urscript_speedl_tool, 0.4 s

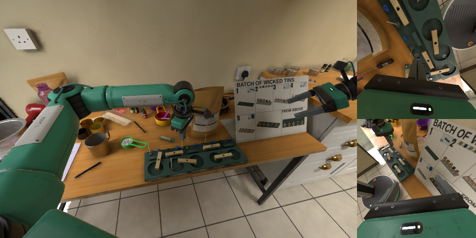R 448 293 443, -72 64 27, 35 0 94, 100. L 17 431 423, 0 100 0, -48 0 -88, 1. Base. Head 18 38. Camera 526, 0 62 79, 100 0 0

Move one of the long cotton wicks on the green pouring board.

speedl(in_tool([0.000, 0.000, 0.000, 0.00, 0.00, 0.00]), a=5) # right
rq_move(23) # right
speedl(in_tool([-0.001, -0.006, 0.008, 0.00, 0.00, 0.00]), a=5) # left
rq_move(255) # left
set_base([0.000, 0.000, 0.000])
set_head([0.00, 0.00])
